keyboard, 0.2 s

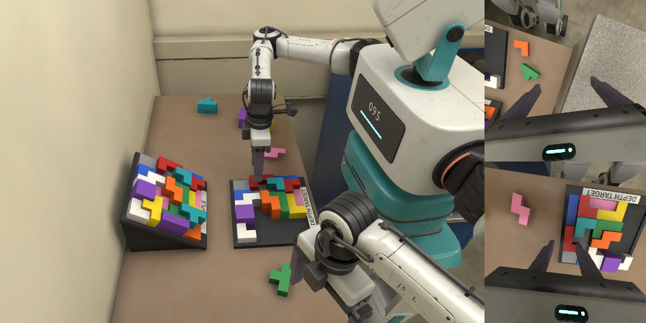R 48 713 753, 0 100 0, 5 0 -100, 56. L 146 640 308, 0 100 0, 50 0 -87, 128. Base. Camera 778, 1 67 74, 100 -1 0

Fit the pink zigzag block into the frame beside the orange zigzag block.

R> d9 r5 w34 e3 x7
